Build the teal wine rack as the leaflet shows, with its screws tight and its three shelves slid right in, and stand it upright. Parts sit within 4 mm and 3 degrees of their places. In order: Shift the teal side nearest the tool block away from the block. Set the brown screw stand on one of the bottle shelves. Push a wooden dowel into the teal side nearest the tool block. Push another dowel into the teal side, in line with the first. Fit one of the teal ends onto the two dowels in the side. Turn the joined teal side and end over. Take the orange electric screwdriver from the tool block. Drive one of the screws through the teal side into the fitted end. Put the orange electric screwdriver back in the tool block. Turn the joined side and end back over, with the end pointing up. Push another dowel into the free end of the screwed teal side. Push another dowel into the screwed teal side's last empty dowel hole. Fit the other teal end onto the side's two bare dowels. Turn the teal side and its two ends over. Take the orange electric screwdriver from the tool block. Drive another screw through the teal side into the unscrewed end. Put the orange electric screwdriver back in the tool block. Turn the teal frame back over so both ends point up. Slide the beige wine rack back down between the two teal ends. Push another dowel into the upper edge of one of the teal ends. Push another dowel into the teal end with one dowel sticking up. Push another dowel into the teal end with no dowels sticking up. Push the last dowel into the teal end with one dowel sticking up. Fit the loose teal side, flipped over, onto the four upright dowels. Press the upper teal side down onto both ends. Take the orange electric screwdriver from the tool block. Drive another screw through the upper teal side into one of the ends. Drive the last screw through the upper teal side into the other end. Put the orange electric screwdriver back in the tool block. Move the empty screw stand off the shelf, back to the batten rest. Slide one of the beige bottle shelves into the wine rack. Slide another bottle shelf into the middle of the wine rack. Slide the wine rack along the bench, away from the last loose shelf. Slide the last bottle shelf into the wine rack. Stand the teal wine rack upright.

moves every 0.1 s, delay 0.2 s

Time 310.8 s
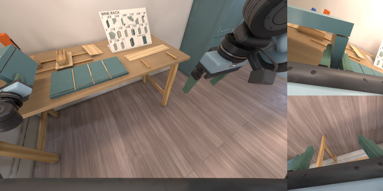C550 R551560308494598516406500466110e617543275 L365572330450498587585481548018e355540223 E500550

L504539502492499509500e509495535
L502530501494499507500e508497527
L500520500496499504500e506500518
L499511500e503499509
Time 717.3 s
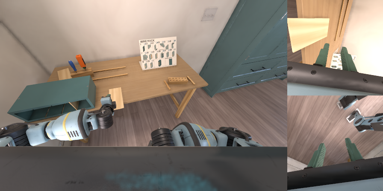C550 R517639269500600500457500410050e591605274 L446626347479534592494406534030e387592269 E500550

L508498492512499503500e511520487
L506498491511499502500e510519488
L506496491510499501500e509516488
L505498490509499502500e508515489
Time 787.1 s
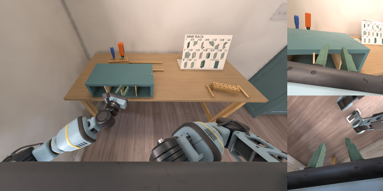C550 R517620255500600500457500410050e584595279 L474600349530495595595510470030e394604253 E500550

L503479495516504517500e494497499
L505477493518504519500e493496499
L506477491520505522500e493496499
L507479490521505524500e493495498
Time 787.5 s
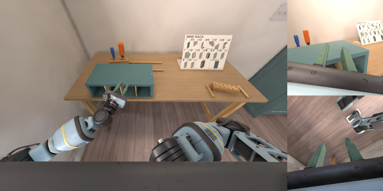C550 R517620255500600500457500410050e584595279 L475592348538482591588537470030e391602252 E500550

L508482488523504526500e492495498
L509483486524503529500e492494498
L509488485525503531500e491494497
L509491485526503533500e491493497
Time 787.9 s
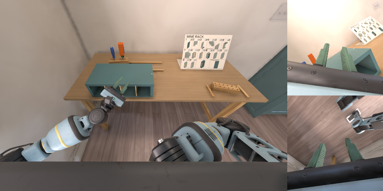C550 R517620255500600500457500410050e584595279 L478583343553471580565574484030e388600252 E500550

L508497486527502535500e491493497
L506502487528501536500e490492498
L504507489528500537500
L500511492528499539500
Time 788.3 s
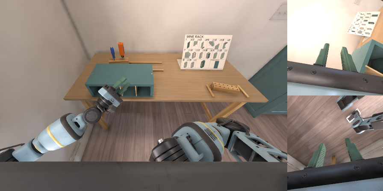C550 R517620255500600500457500410050e584595279 L482580337568472568527595513030e385598251 E500550

L496514495528498540500
L492517499528497541500
L487518504527496541500e491492496
L480517508527495541500
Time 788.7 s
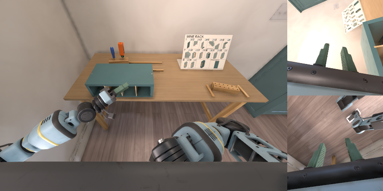C550 R517620255500600500457500410050e584595279 L481585334579490560467576556030e380594249 E500550

L475516512526494541500
L470514515525493541500
L466510517524493540500
L463504518523492539500
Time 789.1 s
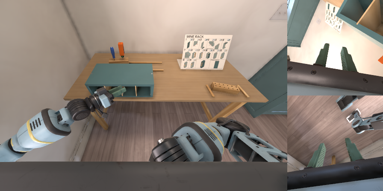C550 R517620255500600500457500410050e584595279 L472593338573512567432517571030e376590247 E500550

L461499519521491537500
L459495518520490535500
L459490517519489534500
L460487515518489532500
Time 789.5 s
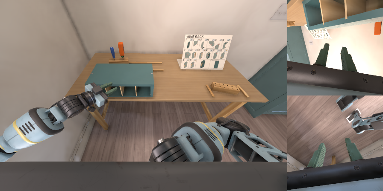C550 R517620255500600500457500410050e584595279 L456594346553524582432454557030e372585246 E500550

L461482513516489530500
L463480510515489527500
L467479508514490525500
L470480506512490522500
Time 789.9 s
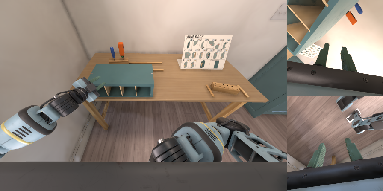C550 R517620255500600500457500410050e584595279 L439587352528520594457415531030e370582245 E500550

L473479504510491519500
L477481502509492516500
L481482501508492514500
L485486501506493511500
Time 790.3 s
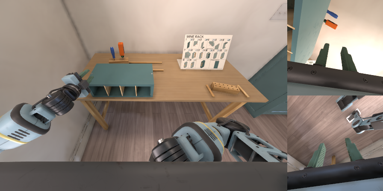C550 R517620255500600500457500410050e584595279 L426579354510509599484402511030e368580243 E500550

L489489500505495508500
L493492500503497506500
L497496500
hold
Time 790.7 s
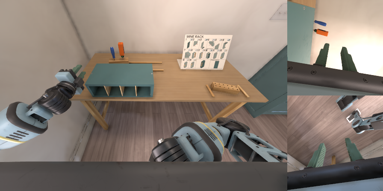C550 R517620255500600500457500410050e584595279 L420573354501501600499400501030e367579243 E500550

L500500500501500500500
hold
L500500500500500500500
L500502500500500500503
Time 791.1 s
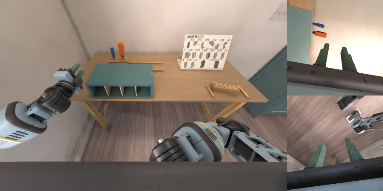C550 R517620255500600500457500410050e584595279 L420572354500500600500400500030e367579243 E500550

L500509500
L500519500500500500505
L500533500
L500545500500500500504
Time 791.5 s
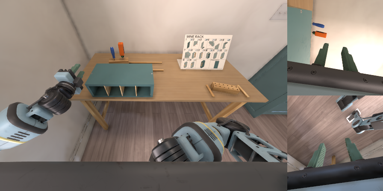C550 R517620255500600500457500410050e584595279 L420575354500500600500400500038e368581242 E500550

L501552500
L500552500500500500503
L500551500e515523491
L500546500
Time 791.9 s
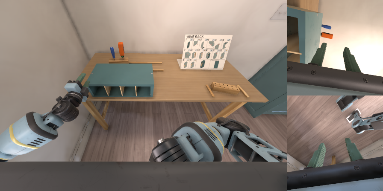C550 R517620255500600500457500410050e584595279 L420594354500500600500400500045e374592238 E500550

L500534500
L500520500
L500508500
hold
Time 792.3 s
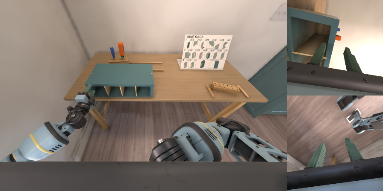C550 R517620255500600500457500410050e584595279 L420611354500500600500400500045e379599236 E500550

hold
L501500504
L502499510
L503498518
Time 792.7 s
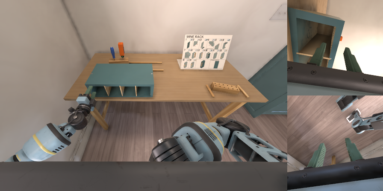C550 R517620255500600500457500410050e584595279 L420613355500500600500400500045e379599236 E500550

L503497524
L503498526
L502499525
L501499523
